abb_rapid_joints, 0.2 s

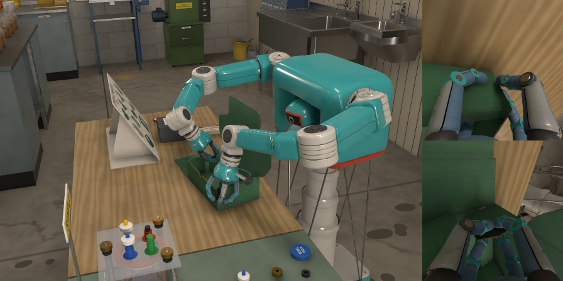R joints 85 29 -80 69 -59 97 98, 418 -81 60, -58 7 -81, -59 65 48, 0, tips 0 -6 120, 9 0 123, 0 6 122, -7 0 122. L joints 84 48 -83 106 -110 75 147, 499 153 42, 30 2 -95, 36 92 13, 24, tips 0 16 120, 20 0 121, 0 -21 120, -18 0 121. Torso joints 373. Base. Camera 911 1197 777, -32 -85 -43, -93 37 -3
T_ROB_R: MoveAbsJ [85.2,29.0,-80.1,69.4,-58.9,97.1,98.3], vmax, fine, tool0;
T_ROB_R: g_MoveTo 0.0;
T_ROB_R: Set_thumb [0.0,-6.1,120.4];
T_ROB_R: Set_index [8.9,0.0,123.0];
T_ROB_R: Set_middle [0.0,6.2,121.7];
T_ROB_R: Set_ring [-7.1,0.0,122.5];
T_ROB_L: MoveAbsJ [84.5,47.8,-83.3,105.7,-109.6,75.1,146.9], vmax, fine, tool0;
T_ROB_L: g_MoveTo 24.3;
T_ROB_L: Set_thumb [0.0,16.4,120.4];
T_ROB_L: Set_index [20.2,0.0,120.8];
T_ROB_L: Set_middle [0.0,-21.3,120.3];
T_ROB_L: Set_ring [-18.2,0.0,121.4];
Set_torso [373.5];
Set_base [0.0,0.0,0.0];

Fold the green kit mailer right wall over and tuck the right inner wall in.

T_ROB_R: MoveAbsJ [85.1,29.1,-79.9,69.4,-58.9,96.7,98.1], vmax, fine, tool0;
T_ROB_R: Set_thumb [0.0,20.6,96.0];
T_ROB_R: Set_index [-31.2,0.0,80.0];
T_ROB_R: Set_middle [-1.0,-31.8,78.6];
T_ROB_R: Set_ring [31.4,0.0,79.1];
T_ROB_L: MoveAbsJ [83.8,47.7,-84.1,107.8,-113.9,74.6,150.5], vmax, fine, tool0;
T_ROB_L: g_MoveTo 13.6;
T_ROB_L: Set_thumb [0.0,12.0,119.4];
T_ROB_L: Set_index [10.2,0.0,117.7];
T_ROB_L: Set_middle [0.0,-13.2,118.3];
T_ROB_L: Set_ring [-6.7,0.0,116.8];
Set_base [0.1,0.0,0.0];
